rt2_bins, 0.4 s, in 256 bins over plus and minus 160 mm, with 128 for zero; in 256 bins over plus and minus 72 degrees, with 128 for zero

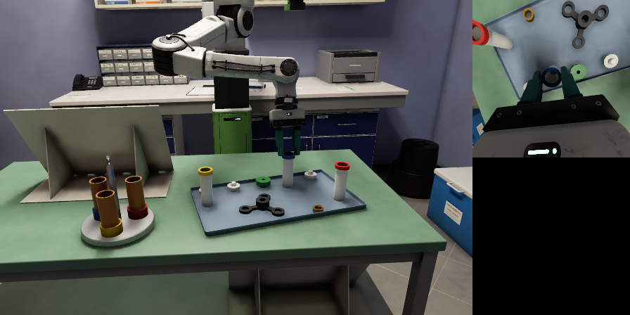R 717 126 118, 33 2 -95, 5 -100 0, 38. Base. Camera 1651 -84 470, -93 5 -36, 7 100 -2

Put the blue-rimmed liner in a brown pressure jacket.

0 127 122 144 128 128 128 180 128 128 128
